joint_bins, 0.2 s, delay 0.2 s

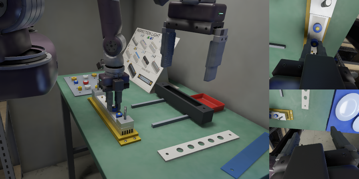R joints 25 8 19 109 0 44 -42, 369 -333 288, 0 1 -100, 28 -96 -1, 94. L joints -39 45 23 103 1 9 -51, 331 -33 57, 0 0 -100, -100 -1 0, 21. Torso joints 833. Base. Camera 81 -643 405, 44 81 -39, 89 -46 5

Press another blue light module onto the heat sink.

128 128 128 128 128 128 128 255 128 131 129 126 128 127 128 0 128 128 128 128
